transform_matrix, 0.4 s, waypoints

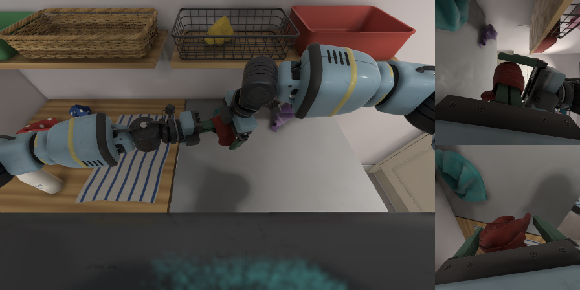R 473 -31 184, 22 25 -94, -91 -29 -29, 104. L 474 -10 208, 34 -92 -17, -22 -26 94, 4. Base. Head 0 54. Camera 129 0 577, 59 0 -81, 0 -100 0
right matrix: 0.347 -0.912 0.220 0.473 -0.923 -0.290 0.252 -0.031 -0.166 -0.290 -0.942 0.184; gripper: 0.104
left matrix: 0.916 -0.217 0.338 0.474 0.281 -0.256 -0.925 -0.010 0.288 0.942 -0.174 0.208; gripper: 0.004
base: 0.000 0.000 0.000
head: 0.000 0.942

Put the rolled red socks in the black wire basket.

right matrix: 0.356 -0.907 0.224 0.477 -0.920 -0.298 0.254 -0.029 -0.164 -0.296 -0.941 0.184; gripper: 0.075
left matrix: 0.916 -0.216 0.338 0.474 0.281 -0.256 -0.925 -0.010 0.286 0.942 -0.174 0.208; gripper: 0.000
